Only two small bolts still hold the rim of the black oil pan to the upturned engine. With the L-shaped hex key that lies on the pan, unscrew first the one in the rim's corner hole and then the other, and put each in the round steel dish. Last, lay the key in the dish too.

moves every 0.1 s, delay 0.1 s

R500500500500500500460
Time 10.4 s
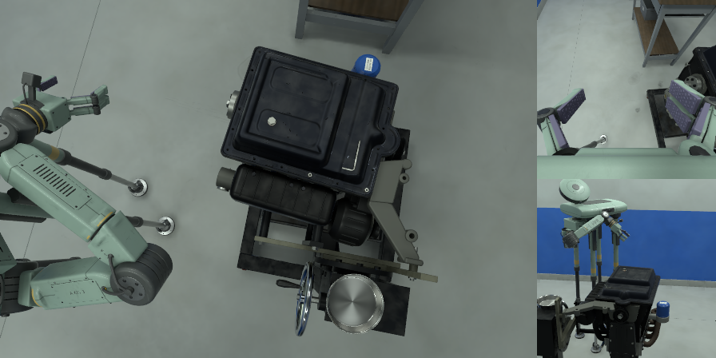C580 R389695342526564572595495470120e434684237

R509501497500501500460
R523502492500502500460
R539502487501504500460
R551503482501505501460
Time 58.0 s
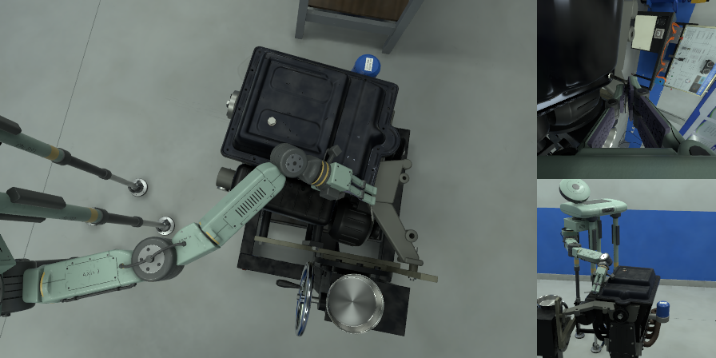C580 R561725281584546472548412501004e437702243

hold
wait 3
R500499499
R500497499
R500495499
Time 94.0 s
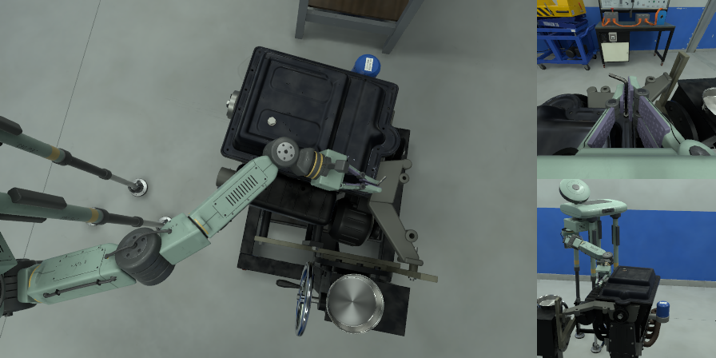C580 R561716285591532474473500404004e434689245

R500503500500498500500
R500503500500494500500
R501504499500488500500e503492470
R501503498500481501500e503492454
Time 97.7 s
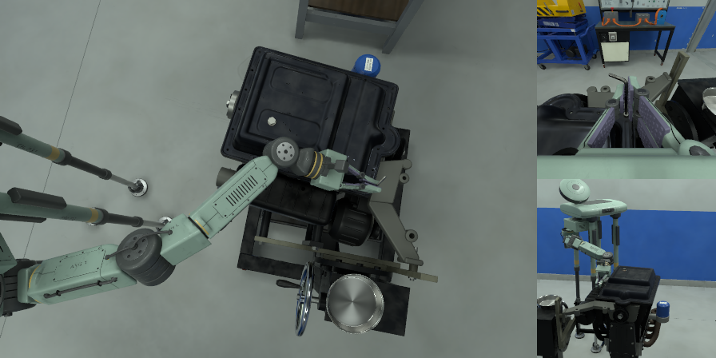C580 R560716285591532474473500404004e434689245

R500502500500498500500
R500501499500494500500
R500500499500488500500
R500500498500481500500
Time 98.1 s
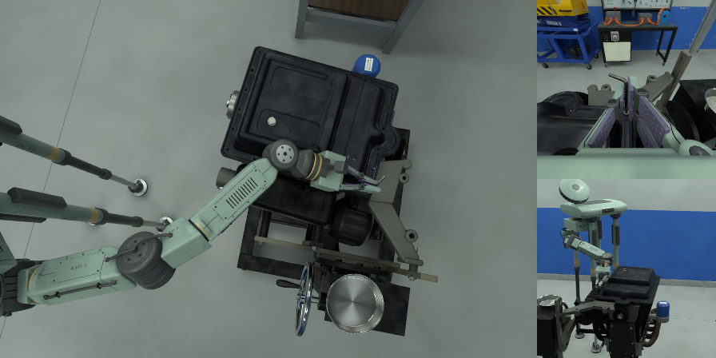C580 R560717285593532480479500402004e435686238

R500500498500475500500
R500501498500471500500e498495446
R500501498499470500500
R500500499499474500500
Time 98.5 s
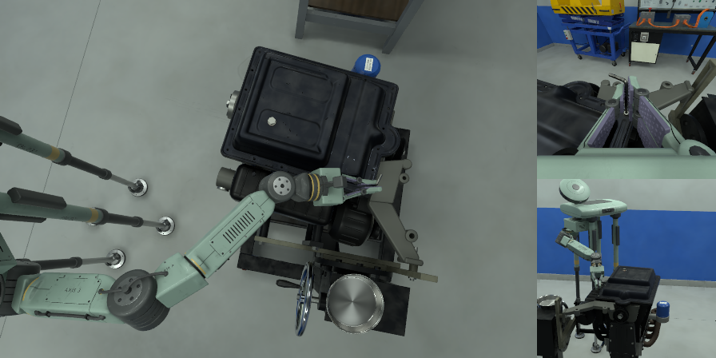C580 R560717285594531516516501401004e433683217

R500501499499480500500
R499503501499483501500e495485500
R500504501500484500500
R500502500500486500500
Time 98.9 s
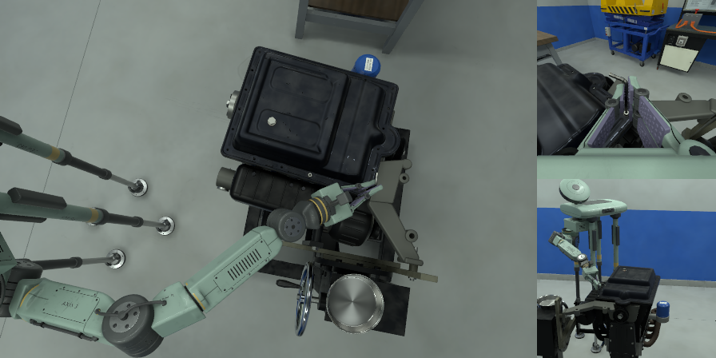C580 R561717284585532543545500411004e431678215

R501498500500488500500e495483527
R501498500499489501500e501502508
R500499499500488500500
R500499499500487499500
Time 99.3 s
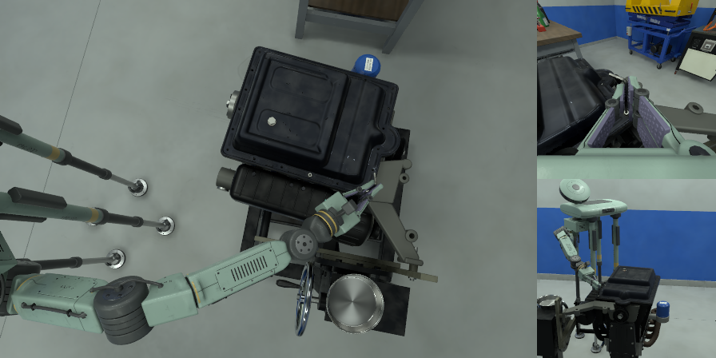C580 R561717284575532558561500421004e431677221

R500499499500486500500
R500497500499490500500
R500494500
R500492500500509500500
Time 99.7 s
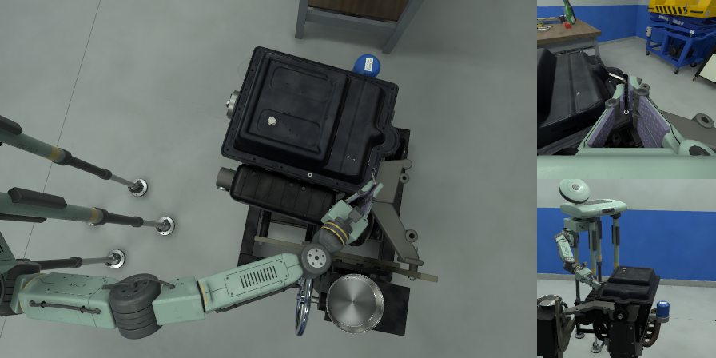C580 R561717284564532569573500432004e434683223

R500494501501523500500
R499498502500531500500
R498501502499533501500e496491495
R498501502499534501500e501500510
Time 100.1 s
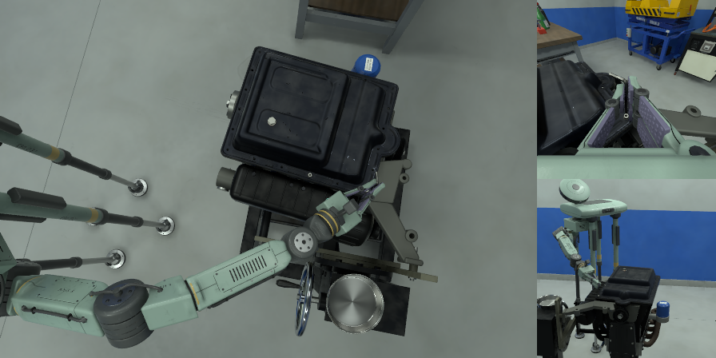C580 R561715284584531545547500412004e430674220

R499501502500536500500
R500499504500539499500e508519546
R500499504500540499500e510537557
R499502502499530500500e508538551
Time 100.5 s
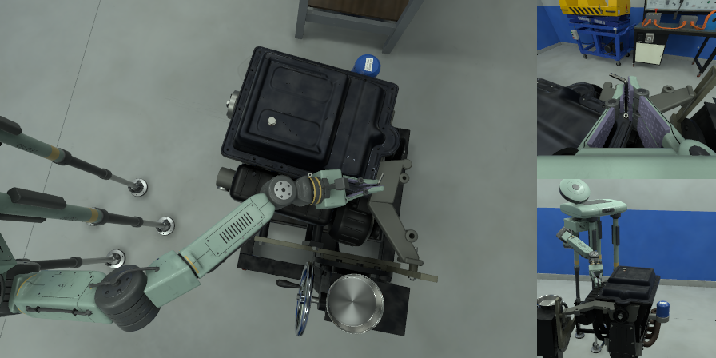C580 R561714285595531496495500400004e433682236

R499503500499517500500
R500501499500508500500
hold
R500501500
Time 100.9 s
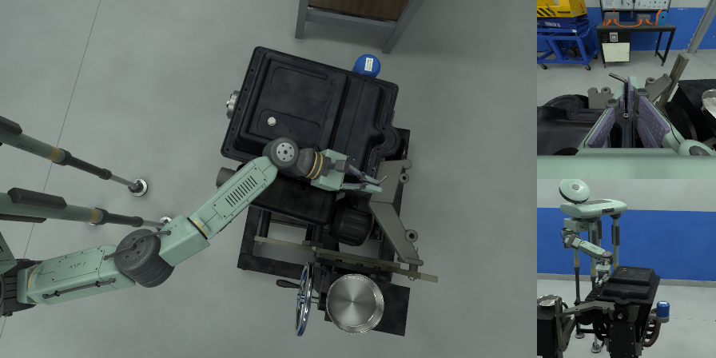C580 R560715285591532474472500404004e434688246

hold
hold
R500501501
R499503501
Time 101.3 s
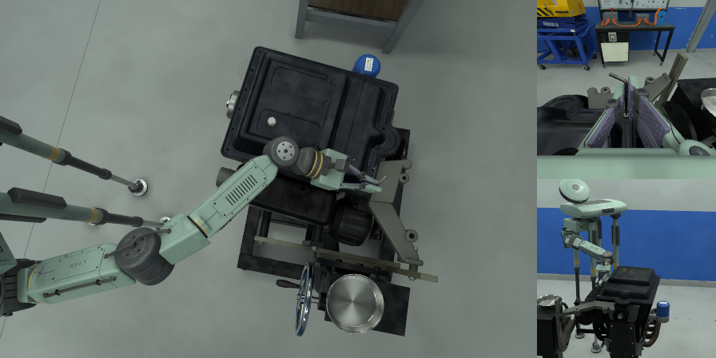C580 R560715285591532474472500404004e434688246

R499504500500499500500
R500504500
R500503500
R500503500500498500500
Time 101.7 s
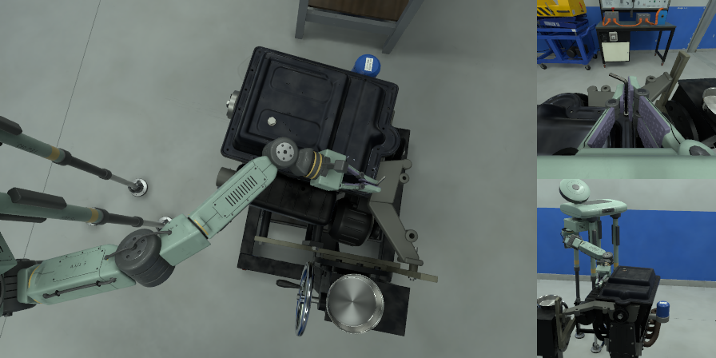C580 R560716286591532475473500404004e434689245

R500502500500494500500
R500501499500489500500
R501500499500482500500
R501500498500475501500e501491448
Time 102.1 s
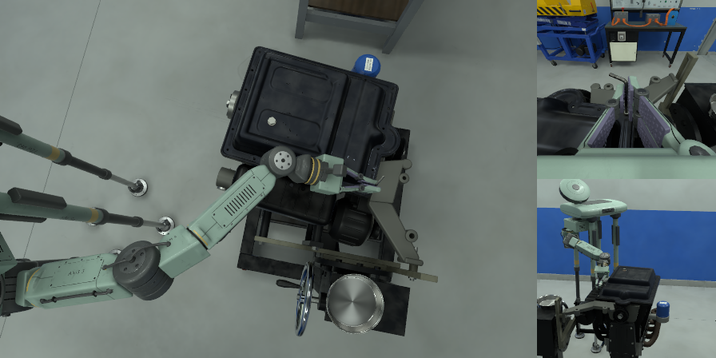C580 R560717285594532489489500401004e434684234

R500500498500471501500e500499443
R500500498500470500500
R500500499499475499500
R500500500499482500500e496493487
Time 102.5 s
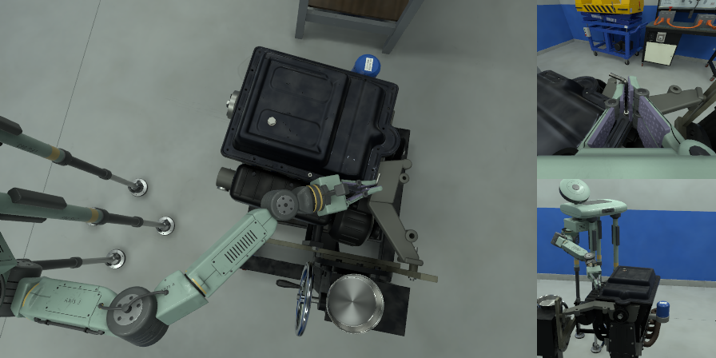C580 R560717284591532528529500404004e433684214

R500500500499486500500e495486499
R499503501499487501500
R500502500500487500500
R501499500501487499500e494477529
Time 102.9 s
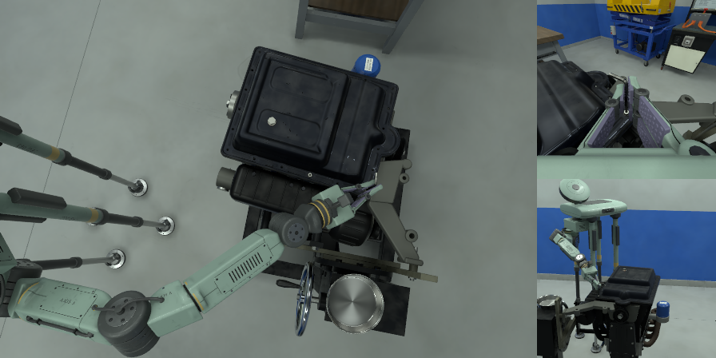C580 R560717284583532546549500413004e431676218

R501498500500486500500e500496515
R501498500499484501500e505512503
R501499500500485500500
R501499500500486499500
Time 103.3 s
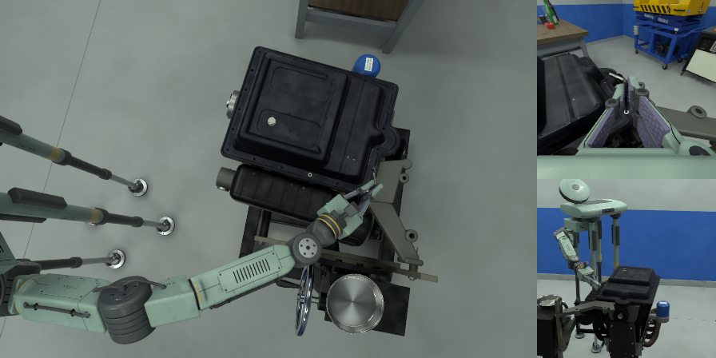C580 R561717284570532563567500426004e432678222

R500497500500490499500
R500494500
R500492501501508500500
R500494502500522500500
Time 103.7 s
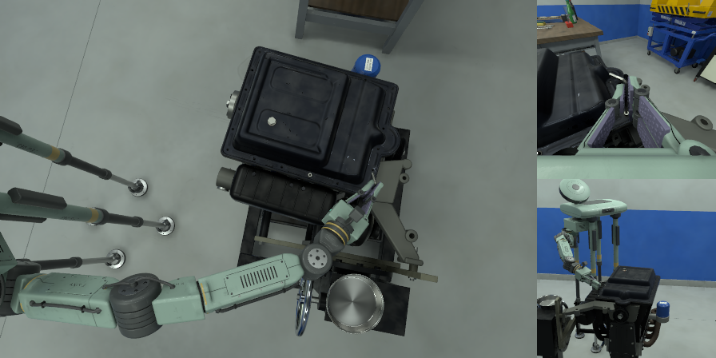C580 R561715284567532567570500429004e433680222

R499498501500531500500
R498500501499535500500e493486498
R499502501499537501500
R499500504500538500500
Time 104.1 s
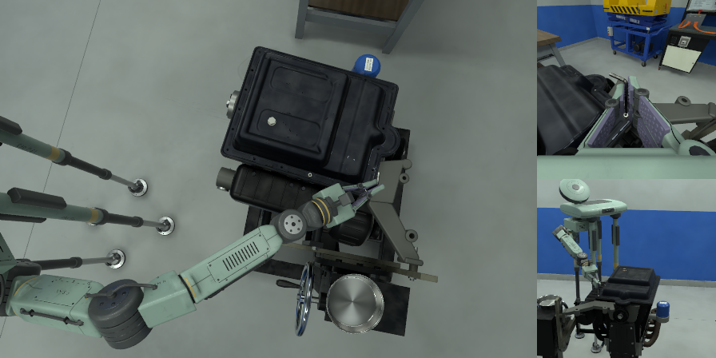C580 R561715284591532528529500404004e430673223

R499499505500541499500e507520549
R500499503500539499500e511538554
R499502501500528500500
R499503499500516501500e502524529
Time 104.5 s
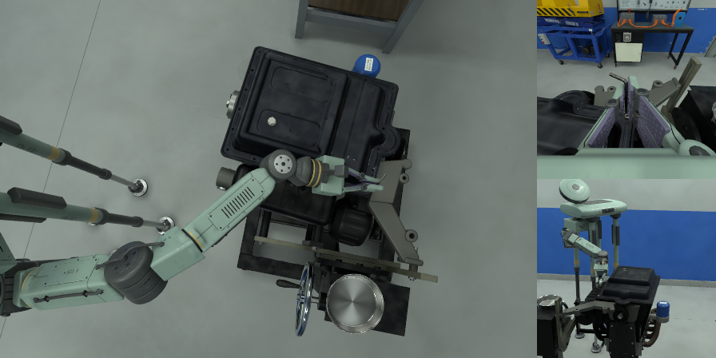C580 R560715286593532480479500402004e433684242

hold
R500501499
hold
hold
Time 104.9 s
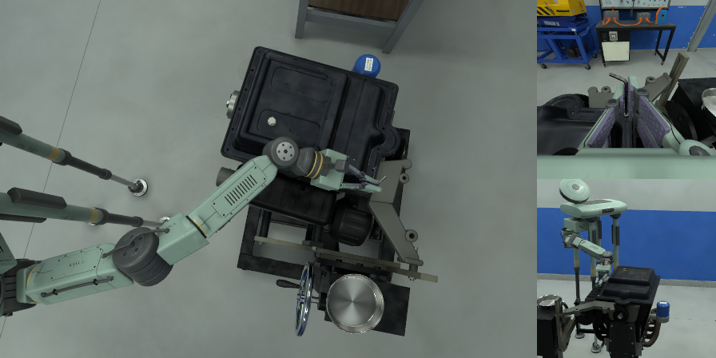C580 R560715286591532475473500404004e434687245

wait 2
R501502500500501500500
R501503500e502508501
R501504500e502508498
R500504499e502505497
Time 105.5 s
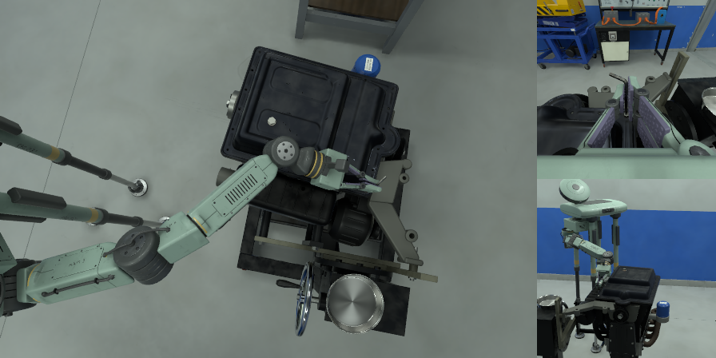C580 R560716286591533474472500404004e434689246

R500503500500499500500
R500503500500498500500
R501502499500494500500
R501502499500488500500
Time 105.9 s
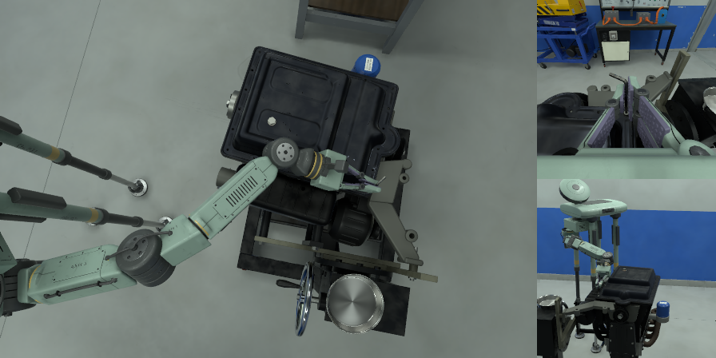C580 R560717286592532476475500403004e434688242

R501500498500481500500
R501500498500475500500
R501501498499471500500e498494448
R501501498499471500500e498503453
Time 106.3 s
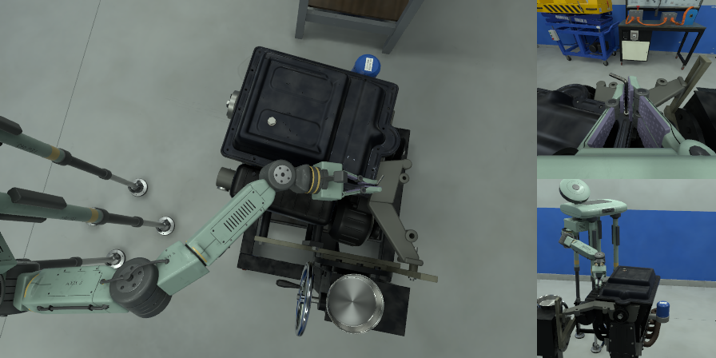C580 R560717285594533505505500400004e434683222

R500500499499477500500
R500500499500484500500
R500501500499488500500e499501490
R500501500499488500500
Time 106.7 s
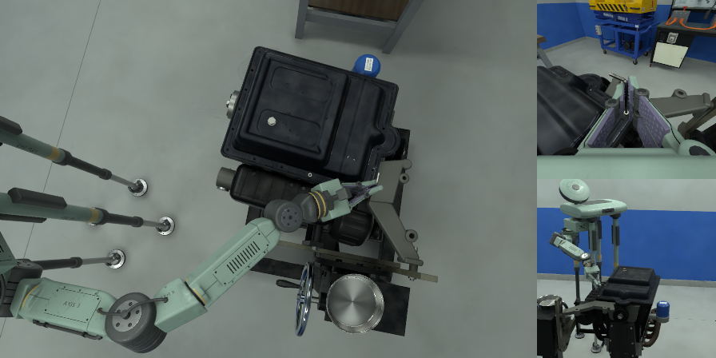C580 R561717284588533533535500406004e433684212

R500501499500488500500e499498496
R500501499500490500500e501505495
R500501499499492500500e503514492
R500500500499491500500e505523490
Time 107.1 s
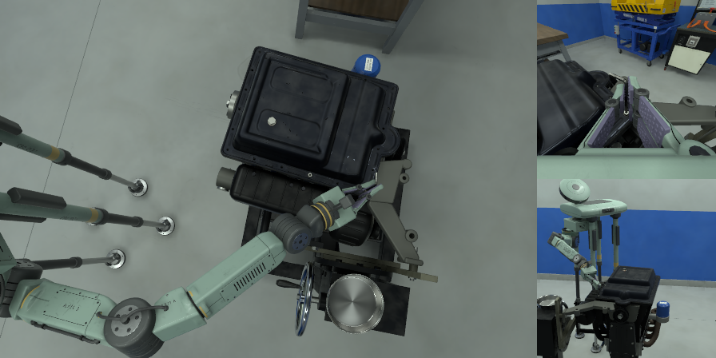C580 R561717284582533547550500413004e433686210

R501500500500491500500
R501499500500491500500
R501499500500491499500
R501499499500490499500
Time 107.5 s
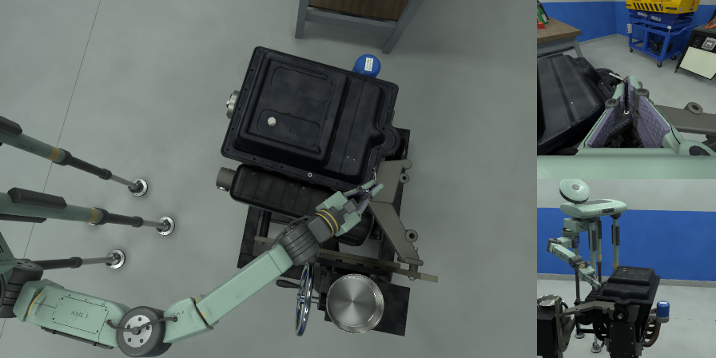C580 R561717284575534557561500420004e435699207

R501499499501488499500
R501498499501488499500
R500496500500493499500
R500493500500499499500
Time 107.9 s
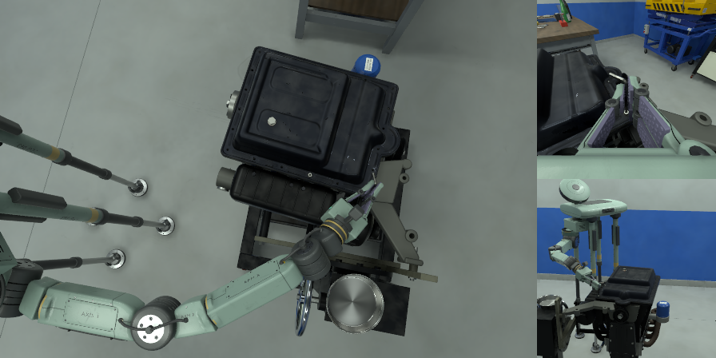C580 R561717284565533569573501431004e437707211

R500494500499506499500
R500499500499511500500
R499500502500512500500
R499499502500512500500e496473495
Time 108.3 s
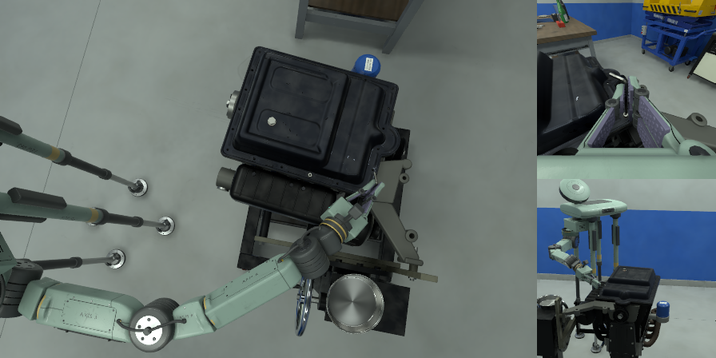C580 R561715284572533561565499424004e435701207

R499500501500512500500
R499500501500512500500
R500500500500511501500
R500499500500510501500
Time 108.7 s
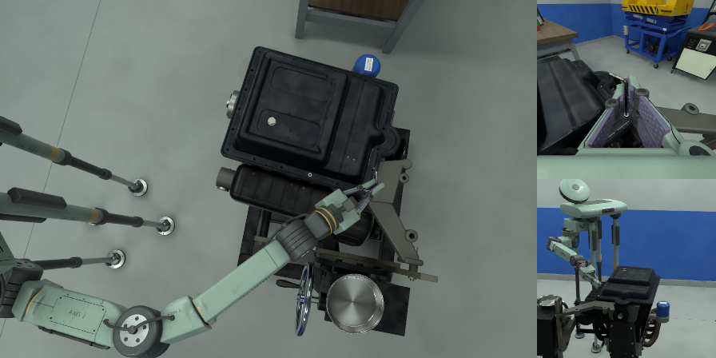C580 R561715285581532549552499414004e432683211

R500501499500508501500
R499501500500508501500e498494506
R500501499501508501500
R501499500501508500500
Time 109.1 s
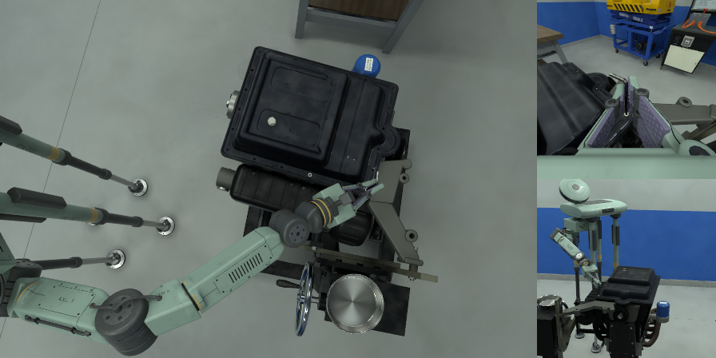C580 R560715284586533538541499409004e431678216

R501499500501508500500
R500500500500508499500
R500500500500508500500
R500500501500507500500
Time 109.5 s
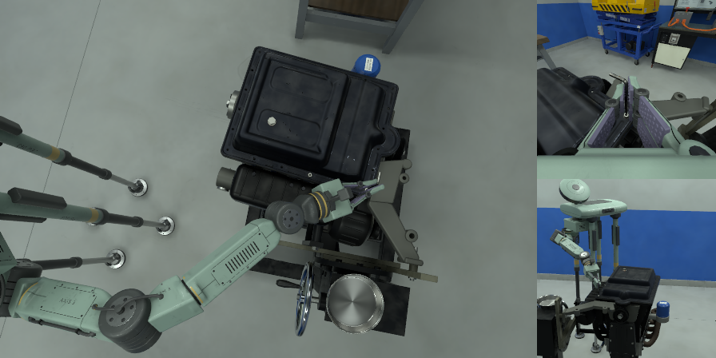C580 R561715284590533528530499405004e432680216

R500500501500507500500
R499500501500508500500
R500500500500508500500
R500500500500508500500
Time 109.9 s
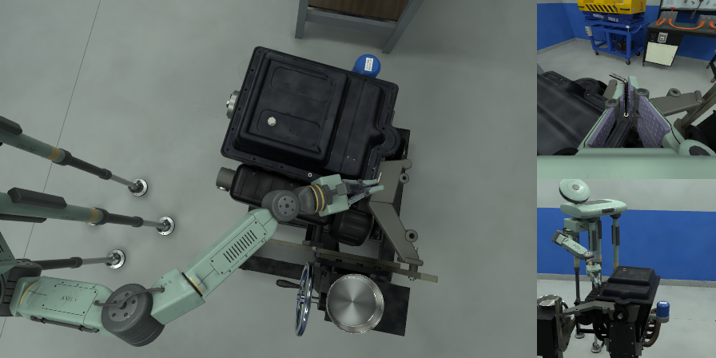C580 R560715285593533518520500402004e433681220

R500500500500507500500
R500499501500512500500
R501500502500524500500e506516540
R500501504500532500500
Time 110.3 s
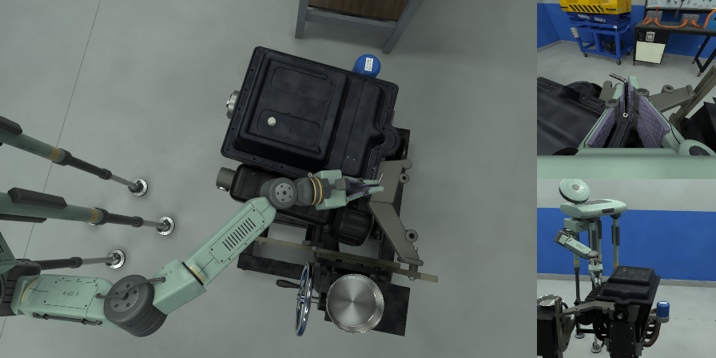C580 R561714285594533503504500400004e434684229

R499502503500526500500
R498500501499514499500
R499500499500506499500
R500500500500502500500
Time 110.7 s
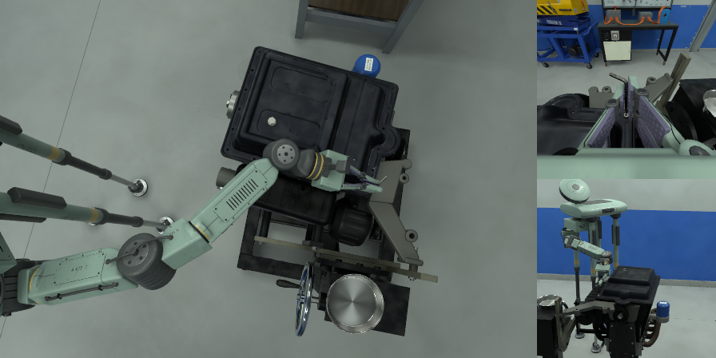C580 R560714285591532474473500404004e435690244

hold
R500500500
R500501500
R500503500500499500500
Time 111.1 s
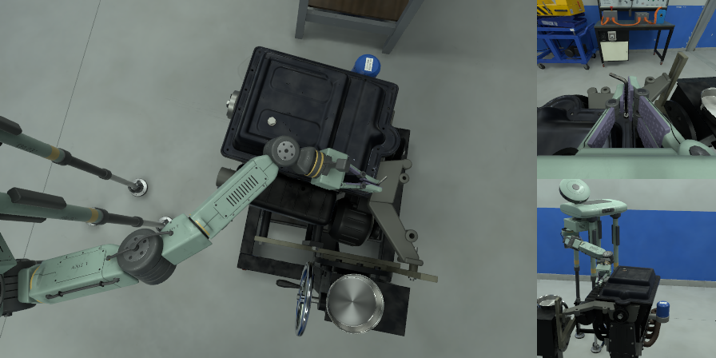C580 R560715285591533474472500404004e435690245

R499504500
R499504500
R500503500
R500504500500499500500
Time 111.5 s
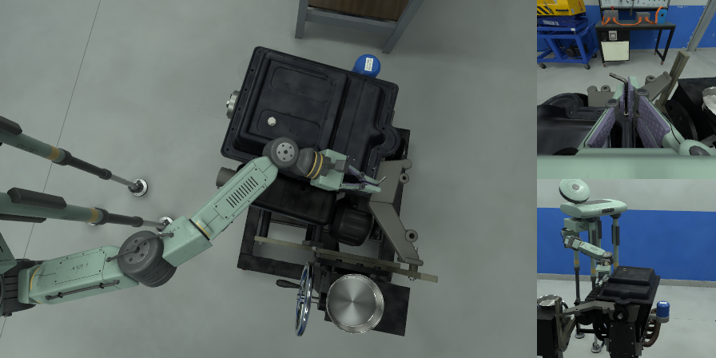C580 R560716285591533474473500404004e435690244

R500503500500497500500
R500501500500492500500
R501499499500487501500
R501499498500479500500
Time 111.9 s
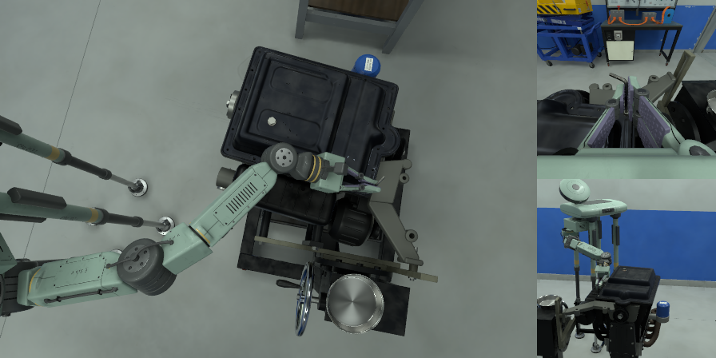C580 R560717285593533485484500401004e435688236

R500500498500474500500
R500500498500471500500
R500500499499472500500
R500500499499479500500e496496477
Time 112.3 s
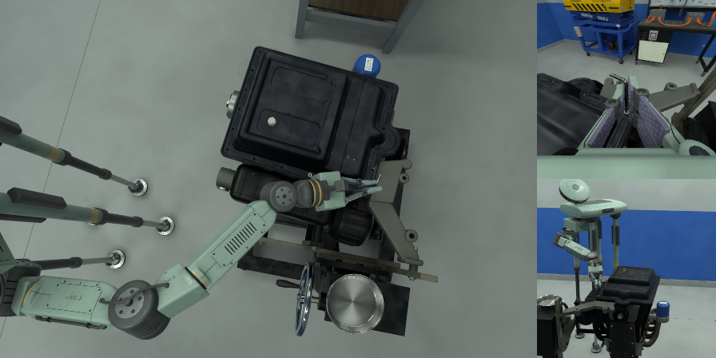C580 R560717284592533522523500403004e434684216

R500500500500486500500
R500500501500490500500
R500500500500490500500e499499495
R499501500499490501500e499499496
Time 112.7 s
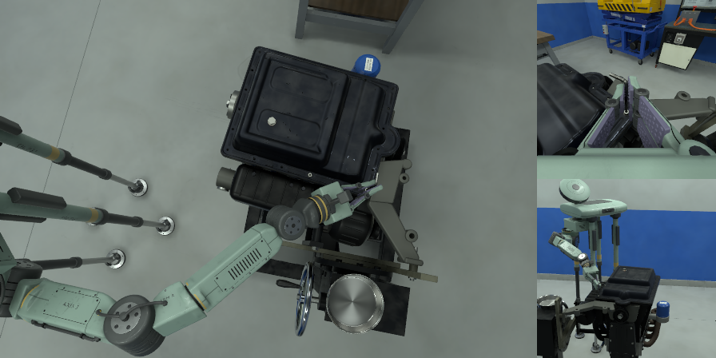C580 R560717284586533539541500409004e433683212

R500500500500490500500
R500500500500491500500e502508495
R500500500500492500500e504519490
R500499502500491500500e505529489
